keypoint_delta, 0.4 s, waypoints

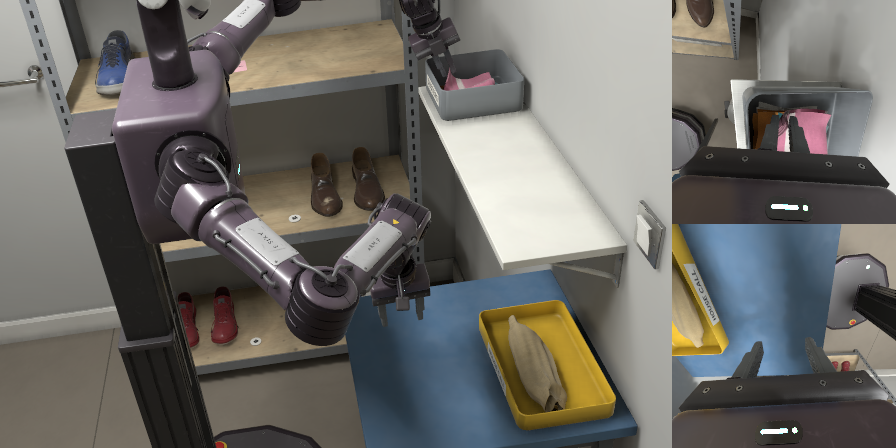R 35 1047 1175, 3 98 18, -99 5 -12, 60. L 203 822 1823, 35 92 16, 93 -36 5, 13. Base. Camera 1207, -5 57 82, 100 9 0

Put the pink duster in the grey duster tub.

R500500500500500500500500500 L501490501490505499489502499 B500500500
